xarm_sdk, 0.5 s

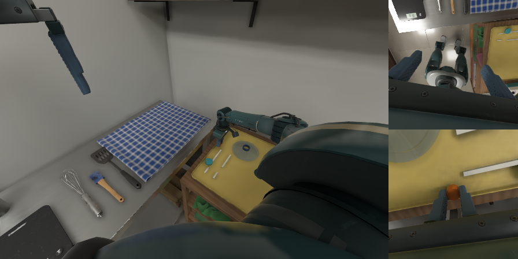R 474 -492 810, 0 0 -100, -32 95 0, 24. L 351 33 1336, 0 0 -100, 0 -100 0, 110. Base. Head -35 42. Camera 98 -48 1424, 61 -43 -67, -57 -82 0
right.set_servo_cartesian([474.4, -491.6, 810.1, -179.8, 0.1, -161.4])
right.set_gripper_position(182)
left.set_servo_cartesian([351.2, 32.9, 1336.1, 180.0, 0.0, 0.1])
left.set_gripper_position(850)
base.move(0.0, 0.0, 0.0)
head.move(-34.9, 42.0)

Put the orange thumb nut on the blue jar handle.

right.set_servo_cartesian([473.5, -491.8, 931.2, -180.0, 0.0, -160.9])
right.set_gripper_position(111)
left.set_servo_cartesian([350.9, 33.1, 1336.3, 180.0, 0.0, 0.1])
